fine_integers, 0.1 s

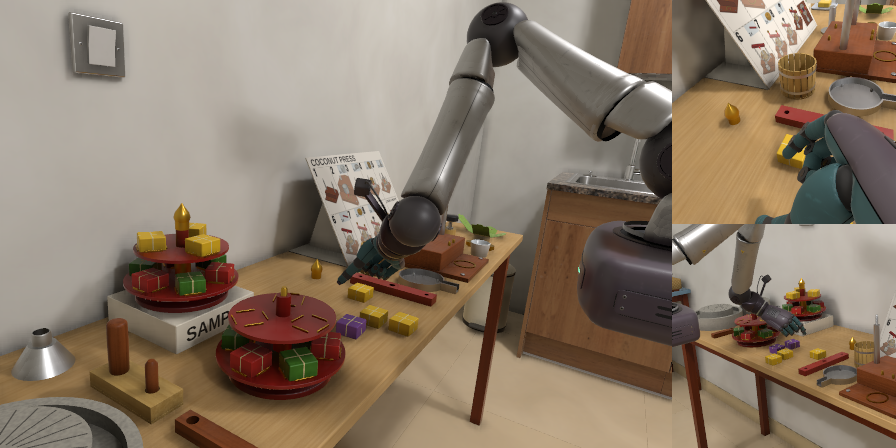R 541 -10 88, 64 7 -77, 10 -99 0, 40, tips 15 9 125, 15 84 125, 6 43 74, -10 40 66, -21 39 59. Base. Camera 136 725 395, 50 -83 -25, -84 -53 7
54068,-1046,8808,-29152,-1449,-10588,3989,1474,879,12470,1474,8415,12543,597,4321,7390,-990,4020,6603,-2145,3894,5933,0,0,0

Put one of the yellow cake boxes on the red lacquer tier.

54550,-6728,6250,-29374,-725,-10754,4008,1468,892,12471,1451,8483,12555,572,4306,7426,-995,4009,6570,-2063,3903,5933,-7,7,0
